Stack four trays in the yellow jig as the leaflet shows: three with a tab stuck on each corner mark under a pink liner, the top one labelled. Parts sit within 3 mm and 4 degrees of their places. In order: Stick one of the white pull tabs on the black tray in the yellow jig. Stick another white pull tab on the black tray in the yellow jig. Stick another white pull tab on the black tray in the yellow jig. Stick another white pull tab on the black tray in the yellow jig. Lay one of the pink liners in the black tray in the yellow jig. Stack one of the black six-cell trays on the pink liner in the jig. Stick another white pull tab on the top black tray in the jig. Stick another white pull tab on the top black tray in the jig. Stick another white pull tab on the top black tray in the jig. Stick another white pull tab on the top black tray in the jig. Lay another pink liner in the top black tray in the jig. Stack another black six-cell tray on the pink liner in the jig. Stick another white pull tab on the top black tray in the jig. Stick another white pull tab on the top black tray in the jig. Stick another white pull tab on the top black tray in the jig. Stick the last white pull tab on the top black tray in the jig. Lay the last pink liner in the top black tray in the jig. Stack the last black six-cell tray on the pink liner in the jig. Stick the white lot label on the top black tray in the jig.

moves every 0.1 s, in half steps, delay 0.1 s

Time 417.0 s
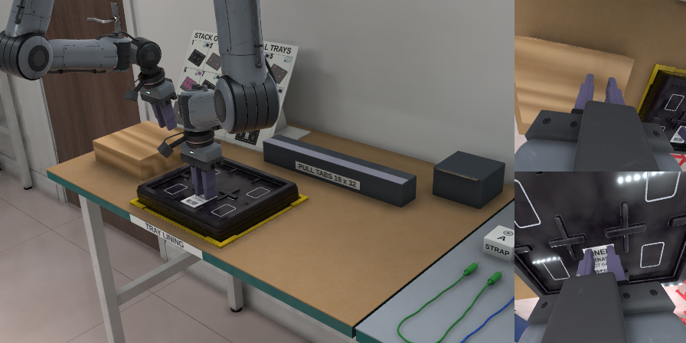C525 R460678594500600500570500429023e490594514 L430663671515598514571500430024e372587592

R495488493
R471488471
R451494448
R462504460
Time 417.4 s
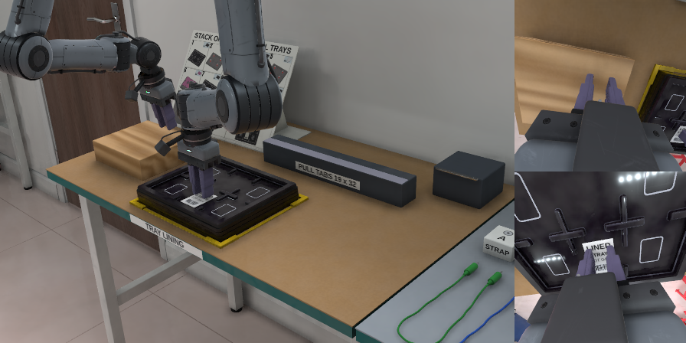C525 R455676590500600500571500429023e493594512 L430663671515598514571500430024e372587592

R487510489
R500514502
R500512500
R498508498
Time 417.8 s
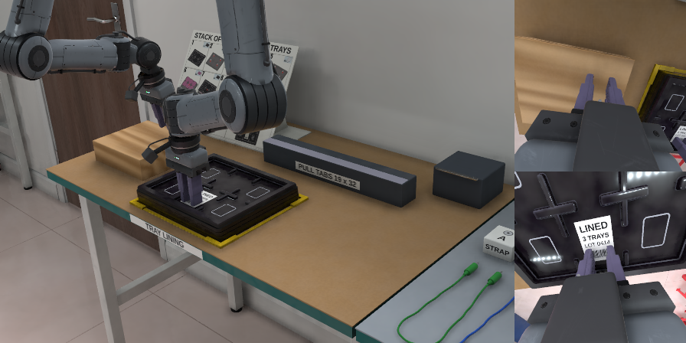C525 R452678587500600500570500429023e493593512 L430662671515598515571500430024e372587592

hold
hold
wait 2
R502490496
R509472495500500500517
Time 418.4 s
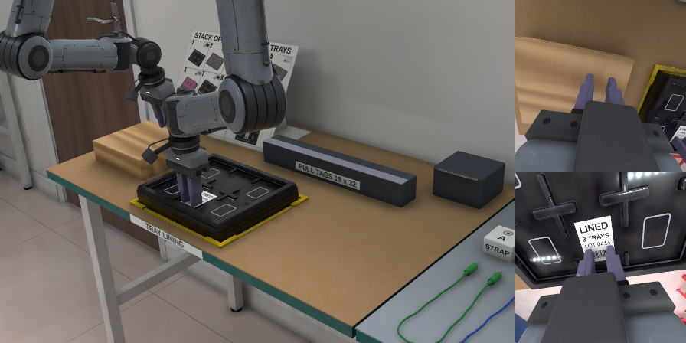C525 R452678587500600500570500429023e493593512 L430663671515598514571500430024e372587592

R529464491
R552468486502500498500
R575476476502500496500
R590484472505500494500
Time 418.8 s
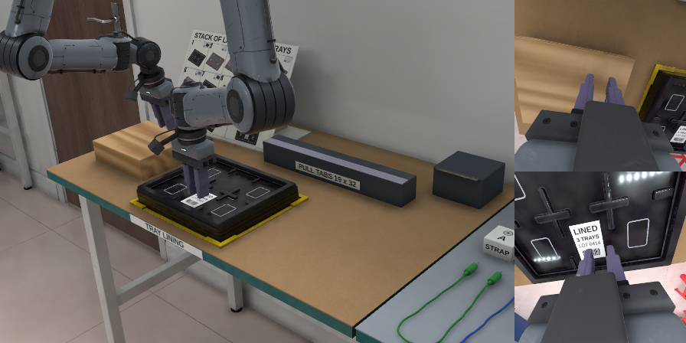C525 R460671584501600501570500429031e499590504 L430663671515598514571500430024e372587592

R598490471505500494500
R602492471505500494500
R602492471505500494500
R602490471505500494500e482468442
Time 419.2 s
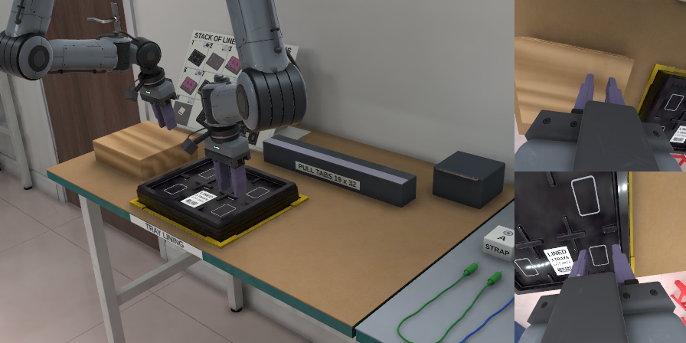C525 R482668577505600505570500429040e499583490 L430663671515598514571500430024e372587592

R602490469505500494500e473470451
R604492469505500494500e466476460
R604492471505500494500e465484472
R604490471505500494500e468490484
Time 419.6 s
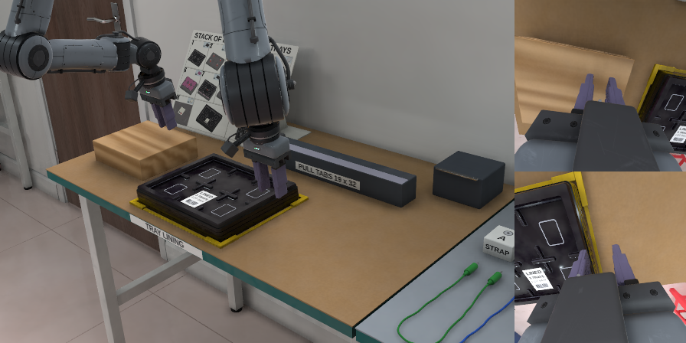C525 R505666570509599508571500429040e492578481 L430663671515598514571500430024e372587592

R604490467505500494500e477496491
R604492467504500496500e490500499
R604492469504500496500e504504504
R600490473505500494500
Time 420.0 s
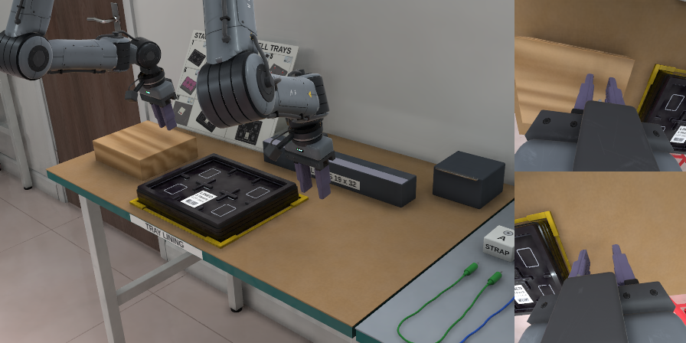C525 R527664563512599512571500429040e489578481 L430662671515598514571500430024e372587592

R579492475502500496500
R556494482502500498500
R529498493502500498500
R508500497
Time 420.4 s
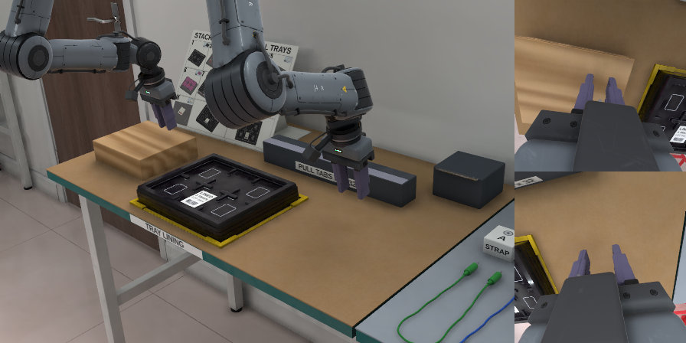C525 R543662558514598515571500430040e492578482 L430663671515598514571500430024e372587592

hold
R500500500
L500500498500498500500
L499500490500490502500
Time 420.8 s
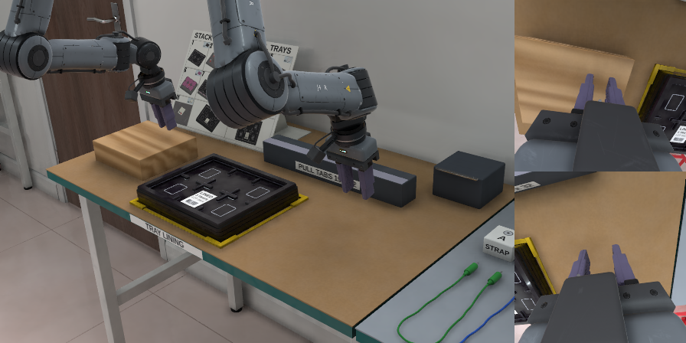C525 R543662558515598515571500430040e492578481 L430663671515598515571500430024e372587592

L500502480498482502500
L499502472498472502500
L500502464496464502500
L500502462496462504500
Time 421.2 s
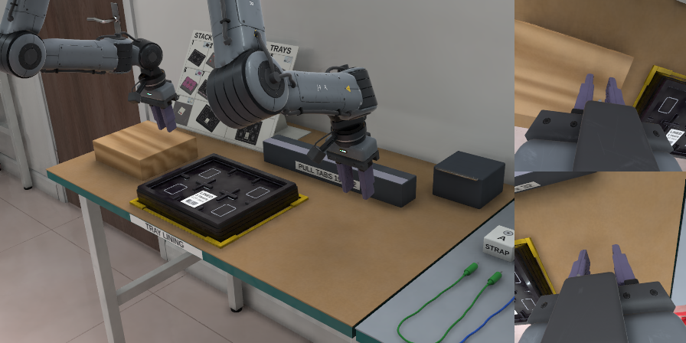C525 R543662558515598515571500430040e492578481 L430663666511598515582500443024e367584591

L500502462496462504500
L500502464496464502500
L500504462496464502500
L500504460496462502500
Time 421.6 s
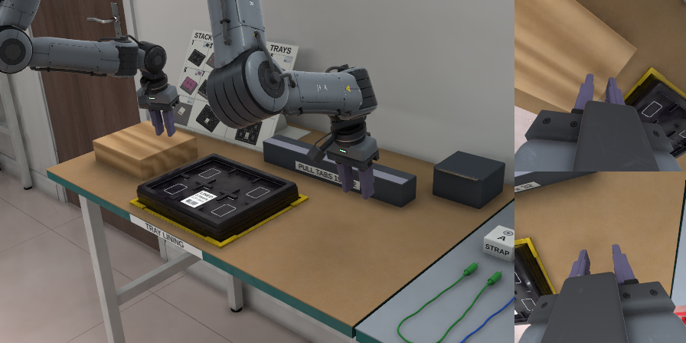C525 R543662558514598515571500430040e492578481 L430663657505599514595500469024e361583594

L500502462496462502500
L502502462494464501500
L502502462494464499500
L500504462494462499500
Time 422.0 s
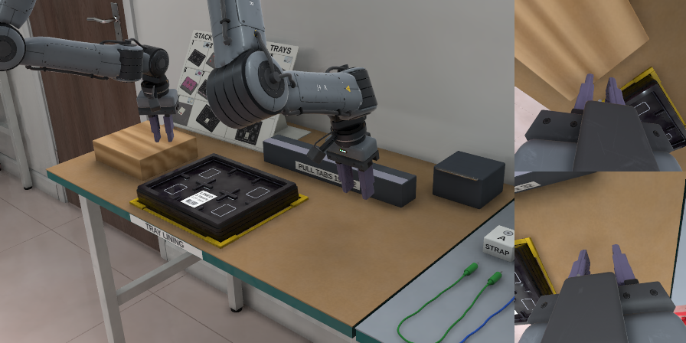C525 R543662558515598515571500430040e492578481 L430664649500599511600500497024e360582595

L500504462494462499500
L500502462496464500500
L500502462496464500500
L500502464496464500500
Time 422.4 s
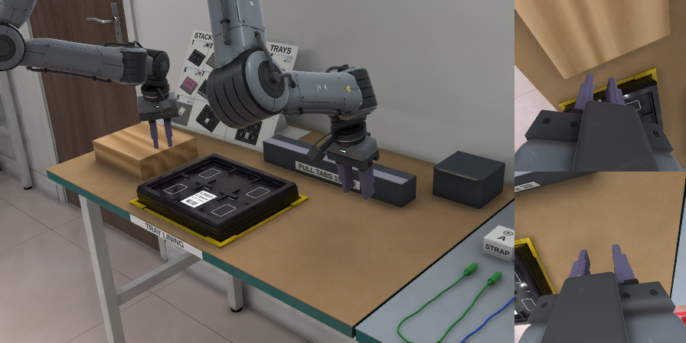C525 R543662558515598515571500430040e492578481 L430664640499600507597500526024e361582592

L502506462494464499500
L500518466496466498500
L499534470496470498500
L500556466496468498500e553488438
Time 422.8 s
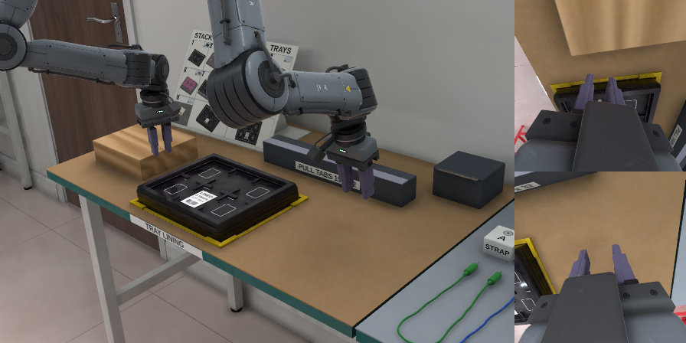C525 R543662558515598515571500430040e492578481 L430667632499600503586500550024e367580582

L502570466496466498500e543492457
L501562470498472498500e524496481
L500544480498480498500e511500493
L499522490498488498500e504500496
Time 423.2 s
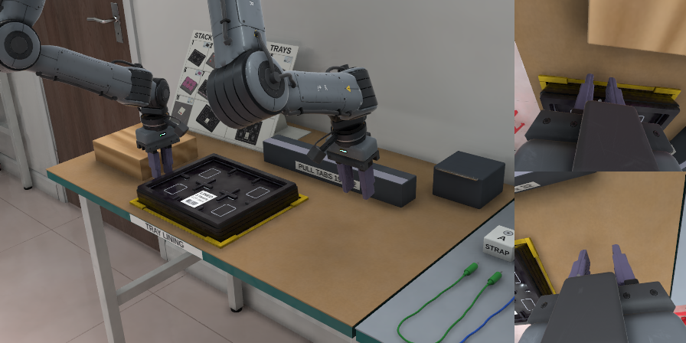C525 R543662558515598515571500430040e492578481 L430681625499600500573500568024e374579576

Le500498498
hold
L500500500
hold
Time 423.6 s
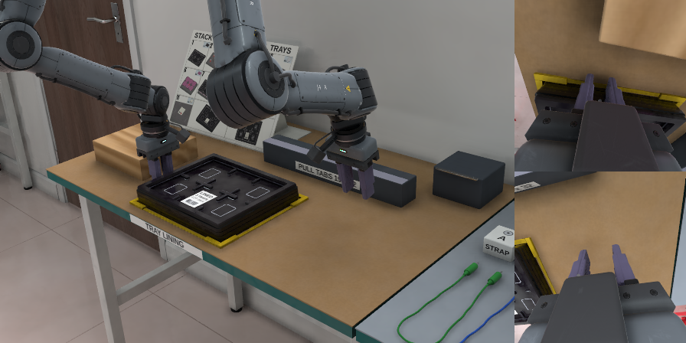C525 R543663558514598515571500429040e492578481 L430683625500600500570500571024e374579576

L502502496
L505504494
L507504495
L506502497
L504500496
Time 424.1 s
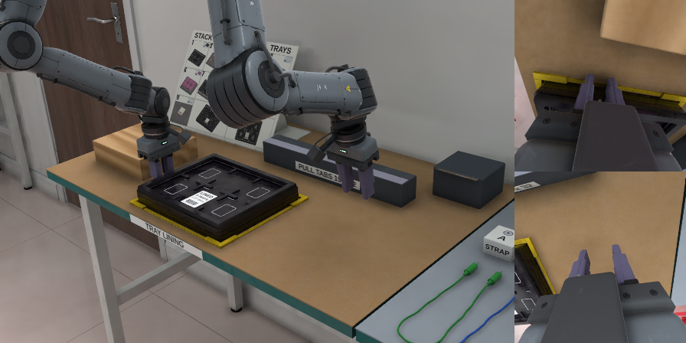C525 R543662558515598515571500430040e492578481 L431683624500600500570500571024e374579576

L502500496
L502500496
hold
L502500496500502500500
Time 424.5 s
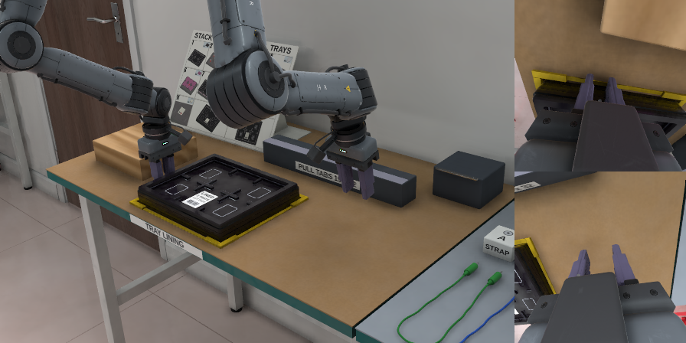C525 R543663558514598515571500430040e492578481 L431683623500600500570500571024e374579576

hold
L502500496500500500500
hold
hold
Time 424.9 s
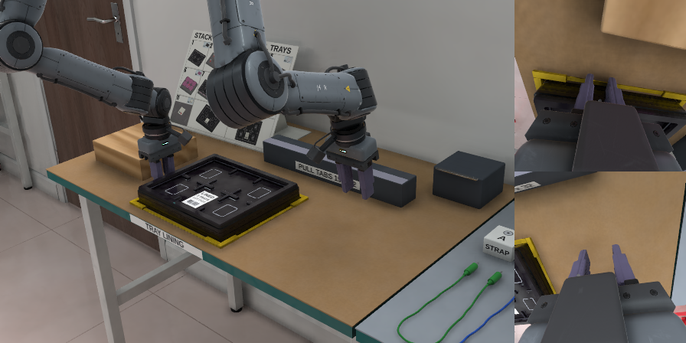C525 R543663558514598515571500430040e492578481 L431683623500600500571500571024e374579576

R490504501498510500484 L500500502
R480508502498520502500 L496500504
R467512504498528504500 L491496507
R461512506498534504500 L491490511500502500500
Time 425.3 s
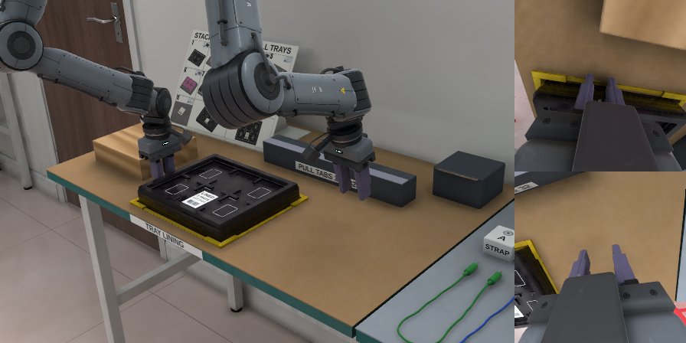C525 R540664558515598512563500423030e488579483 L431683624500600500571500571024e374579576

R459514507498538504500 L492472517502510500500
R457514507498538504500 L495450524502518502500
R457514507498538504500 L496432532502526502500
R459514506498536504500 L500424538504532502500
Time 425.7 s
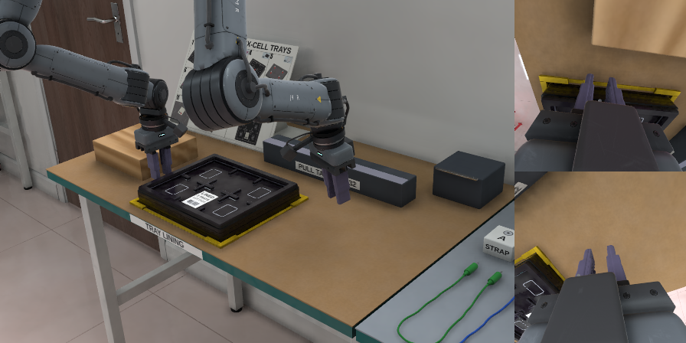C525 R531667560514599506539500408024e481581485 L429675628499600501577500563024e366579581

R459514506500536504500 L498444536504534502500
R459514507500536504500 L498468534504532502500
R459512506500536504500 L498484534504534502500
R459512506500538504500 L498490540504536502500
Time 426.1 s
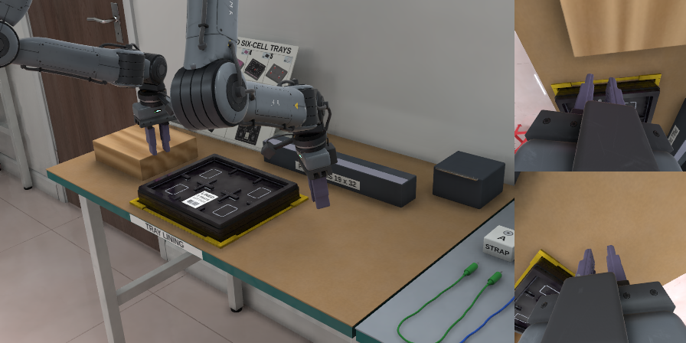C525 R522670561512599501512500401024e477581486 L429664636498600505591499542024e357580594

R459514506499538506500 L497490542504536502500
R459514506499536506500 L497490542504538502500
R457514505502536504500e487504507 L495490542504538500500
R459514506502536504500e487502507 L496490540506538501500
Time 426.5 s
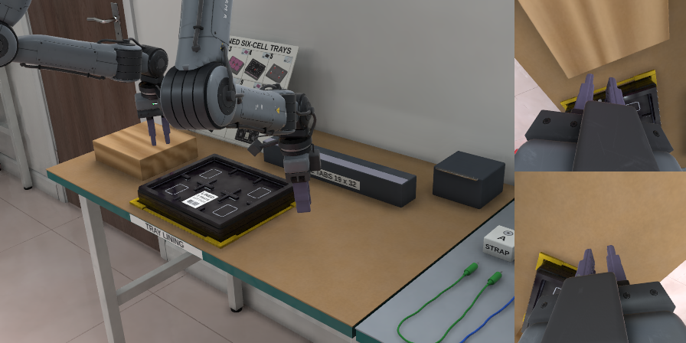C525 R512673563508600498483500401024e473582488 L429662645498600508599500514024e356581597

R459514506502536504500 L498490538506536501500
R459514507502536504500 L497490544506536499500
R459516506502536504500 L495492542504538498500
R459516506502536504500 L496492538504538498500
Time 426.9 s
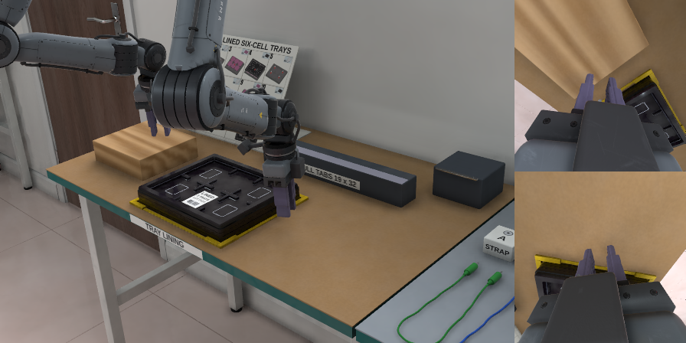C525 R504676564504600498456500410024e468582491 L428660654502599513599500485024e358581595

R461520506502536504500 L498490540504536498500
R463526506504534504500 L497490542506536499500
R469524505504528502500 L497490542506536499500
R475520503502520502500 L497490542504538498500
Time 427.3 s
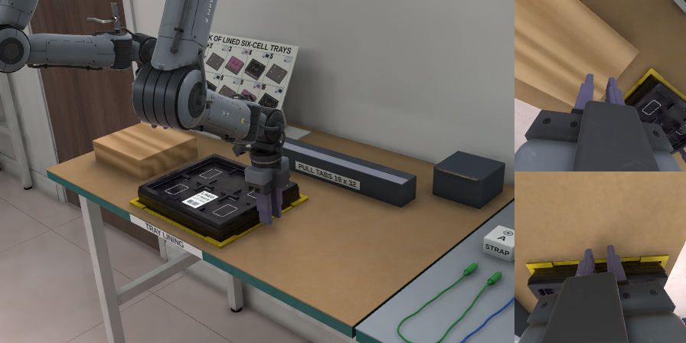C525 R495681566500600500434500425024e459582496 L427658663507599515591500458024e365583590

R490510503 L499490542504538496500
R500502500500502500500 L498490538504536496500
R500500500 L497492530502528498500
L498496522502520498500
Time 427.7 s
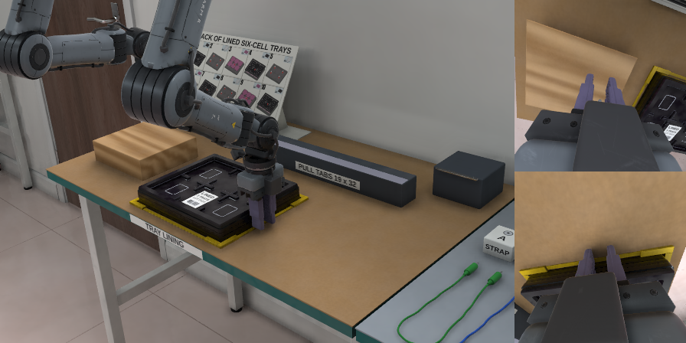C525 R493683566500600500429500429024e458582497 L427656672513598515576500435024e379587587

L499498512
L500498504500504500500
hold
hold
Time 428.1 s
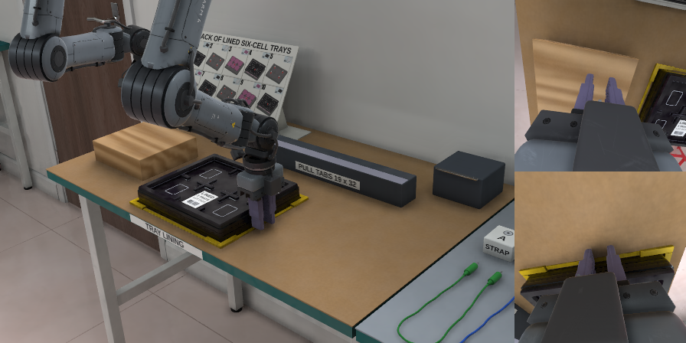C525 R493683566500600500429500429024e458582497 L427655674515598515571500429024e383588587

R498500504
R493500507
R493500507
R496500504
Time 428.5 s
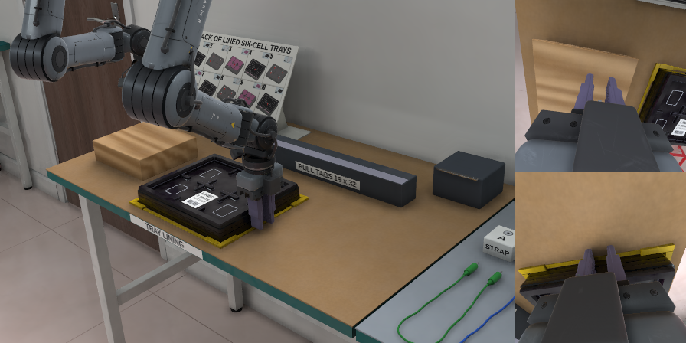C525 R492683567500600500429500429024e458583497 L427655674515598515571500429024e383588587

hold
R498500502
hold
hold
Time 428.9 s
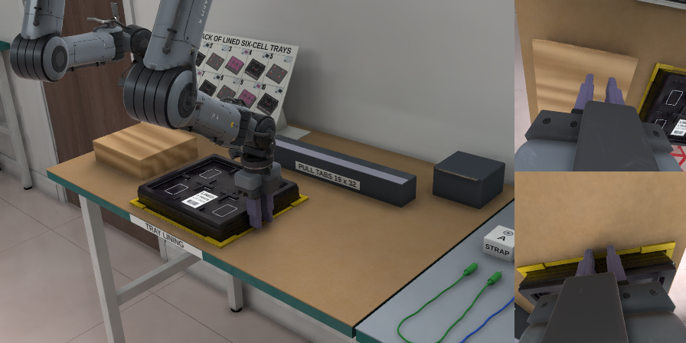C525 R491683567500600500429500429024e458583497 L427655674515598515571500429024e382588587

hold
R505500494
R509498491
R514494485
R518490484e504494484
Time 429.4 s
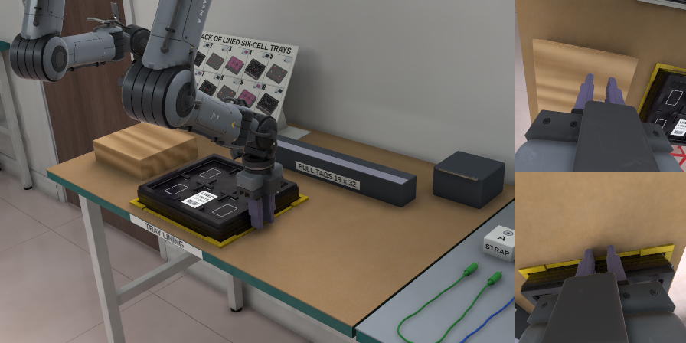C525 R493682566500600500429500429024e457582497 L427655674515598515571500429024e382588587

R511492491e531498473
Re556502468
R502500500e566502469
Re567500475
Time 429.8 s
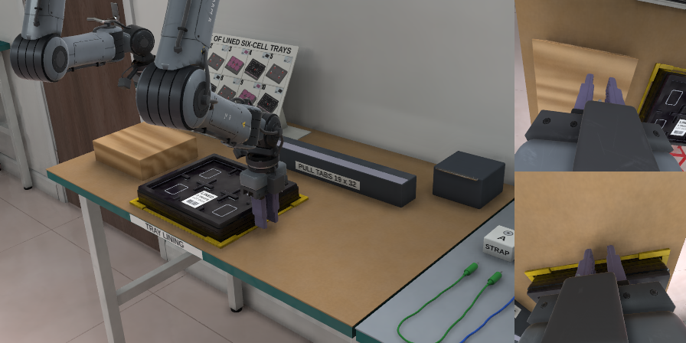C525 R495682564500600500429500429024e468582490 L427655674515598515571500429024e383588587

Re569500479
Re570500486
Re570498490
Re569498496
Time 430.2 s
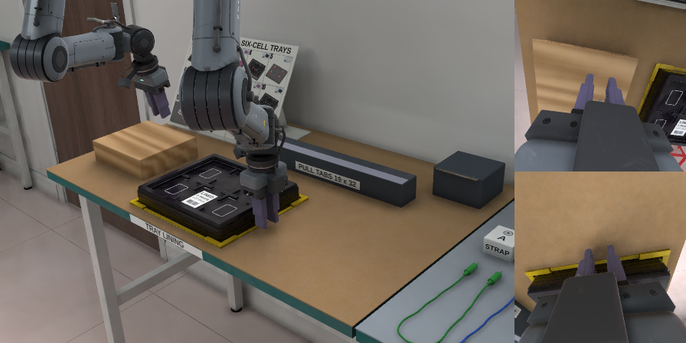C525 R495681564500600500429500429024e484582486 L427655674515598515571500429024e383588587

Re570498500
Re572496504
R504496498500500500516e568494508
R517480496500492500500e550490500
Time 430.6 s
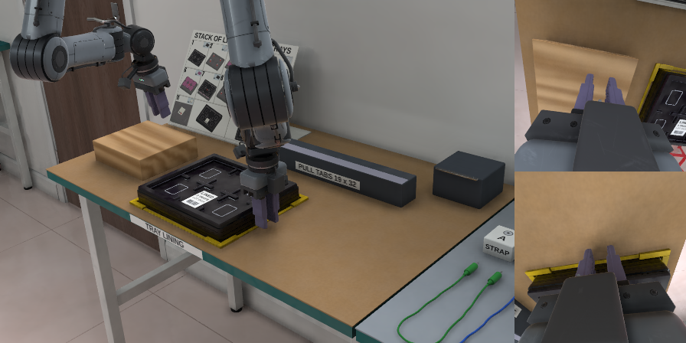C525 R495681564501600500429500429024e500581487 L427655674515598515571500429024e383588587

R533464492500484502500e523486489
R552458486500478502500e510486485
R562458485500472500500e510488487
R568456483500468500500e515490492
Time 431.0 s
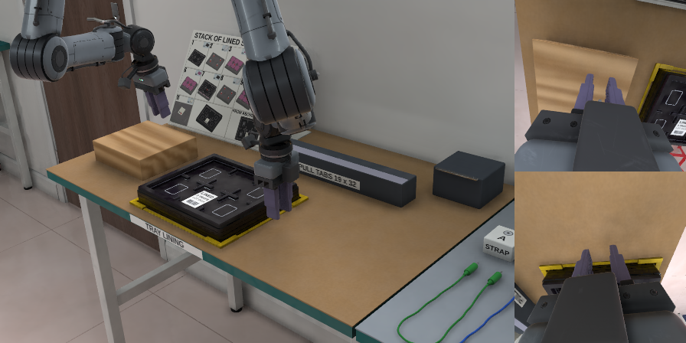C525 R505672561500600500442500419040e505578484 L427655674515598515571500429024e383588587

R570456484500468500500e522492498
R568458483498468500500e532490502
R568458483498468500500e542486505
R570458484500468502500
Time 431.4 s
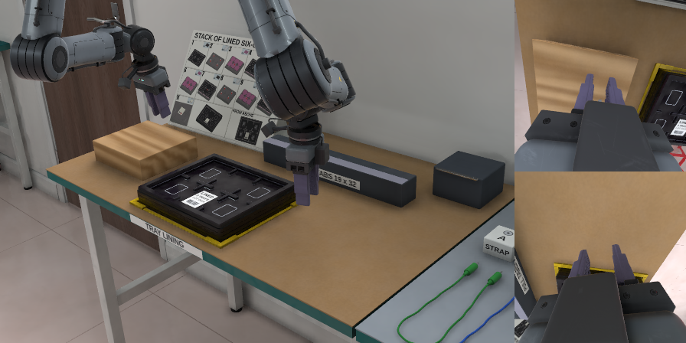C525 R521662558501600500464500407040e512575483 L427655674515598515571500429024e383588587

R566460483500470502500
R554468488498476500500
R535480492498484500500
R517490496500492500500
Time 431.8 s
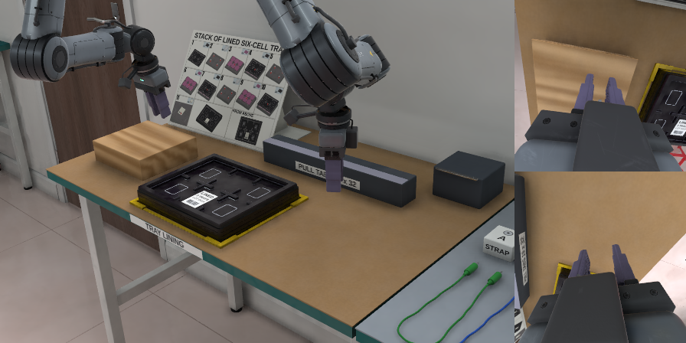C525 R532655555500600500482500402040e520570483 L427655674515598515571500429024e382588587

hold
R500500500
hold
hold
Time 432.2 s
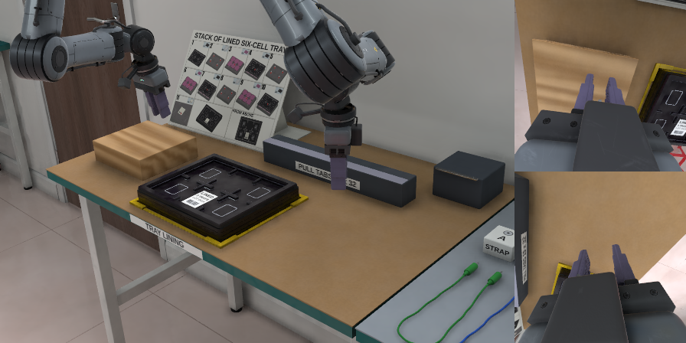C525 R533655554500600500483500402040e521570482 L427655674515598515571500429024e382588587

hold
hold
hold
hold
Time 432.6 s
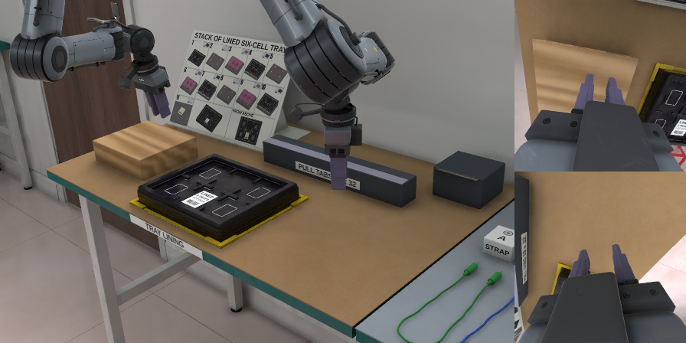C525 R533655554500600500483500402040e521570482 L427655674515598515571500429024e382588587

hold
hold
hold
hold
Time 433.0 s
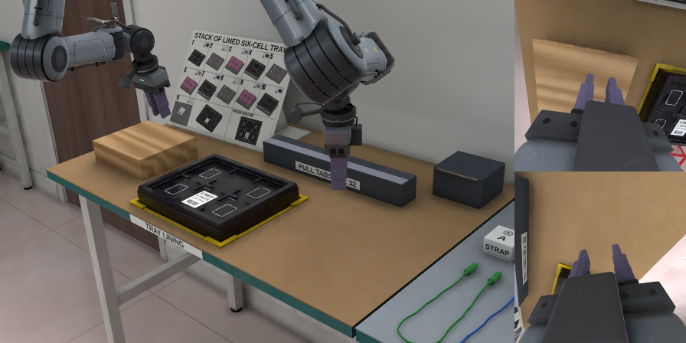C525 R533655554500600500483500402040e521570483 L427655674515598515571500429024e382588587

done
